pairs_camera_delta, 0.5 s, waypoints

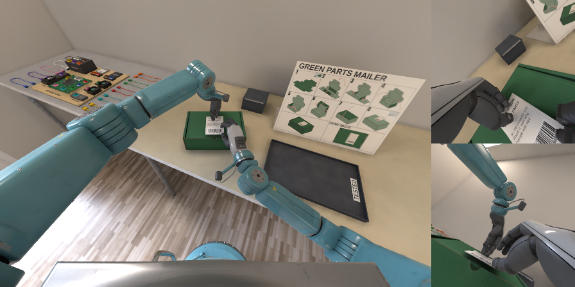R 31 -49 550, -32 -29 90, 4 -96 -29, 17, tips 15 31 124, 21 62 125, 4 63 126. L -5 -119 628, -5 73 68, -32 64 -70, 13, tips 15 -33 124, 21 -61 125, 4 -61 126. Base. Head 0 52. Camera 1318, 0 -62 -78

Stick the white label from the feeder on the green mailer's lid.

R: position x=+46 y=-22 z=+35 rotation rx=-10.3 ry=-2.4 rz=-2.4 grip=+1 thumb thumb_x=+0 thumb_y=+0 thumb_z=+0 index index_x=+0 index_y=+0 index_z=+0 middle middle_x=+0 middle_y=+0 middle_z=+0 | L: position x=-1 y=+5 z=+4 rotation rx=-1.0 ry=-1.0 rz=-0.5 grip=+9 thumb thumb_x=+0 thumb_y=+0 thumb_z=+0 index index_x=+1 index_y=-13 index_z=+2 middle middle_x=-1 middle_y=-3 middle_z=+1 | base forward=+0 left=+0 turn_left=+0.0
